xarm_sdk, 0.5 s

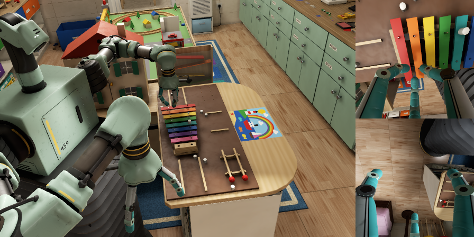R 427 -148 299, 0 0 -100, 0 100 0, 142, tips 0 -82 147, 71 41 147, -71 41 147. L 200 536 93, 1 -1 -100, 74 -67 1, 26, tips 0 21 147, 18 -11 147, -18 -10 147. Base. Camera 701 -541 863, -33 74 -59, 93 35 -7
right.set_servo_cartesian([426.6, -147.7, 298.9, -180.0, -0.1, -180.0])
right.set_gripper_position(850)
right.move_thumb(0.0, -81.8, 146.7)
right.move_index(70.7, 40.8, 146.7)
right.move_middle(-70.7, 40.8, 146.7)
left.set_servo_cartesian([200.1, 536.5, 93.0, 179.4, -0.1, 47.9])
left.set_gripper_position(153)
left.move_thumb(0.0, 20.6, 146.5)
left.move_index(18.1, -10.6, 146.9)
left.move_middle(-18.0, -10.4, 146.7)
base.move(0.0, 0.0, 0.0)

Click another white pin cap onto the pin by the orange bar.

right.set_servo_cartesian([426.8, -147.7, 298.6, -180.0, -0.1, -180.0])
left.set_servo_cartesian([119.4, 589.5, 50.7, 180.1, 0.0, 56.2])
left.set_gripper_position(154)
left.move_thumb(0.0, 20.5, 146.6)
left.move_index(18.1, -10.8, 146.1)
